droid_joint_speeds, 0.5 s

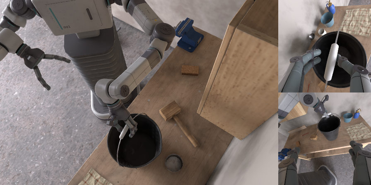R joints 62 49 -35 122 -95 77 -66, 436 -70 504, 43 64 -64, 69 -69 -23, 126, tips 0 -75 146, 12 74 147, -12 74 147. L joints 82 33 -66 77 -132 87 -81, 707 209 375, 55 19 -81, -33 -84 -43, 34, tips 0 34 146, 12 -17 147, -12 -17 147. Torso joints 432. Camera 1000 324 1381, -43 -4 -90, 11 99 -10

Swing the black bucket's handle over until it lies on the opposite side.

[0.00, 0.00, 0.00, 0.00, 0.00, 0.00, 0.00, 0.00, 0.000, 0.000, 0.000, 0.000, 0.000, 0.000, 0.000, 0.000, 0.000, -0.14, 0.12, 0.11, -0.38, 0.16, -0.47, -0.39, 0.82, 0.000, 0.000, 0.000, 0.000, 0.017, 0.000, 0.000, 0.017, 0.000, 0.000]
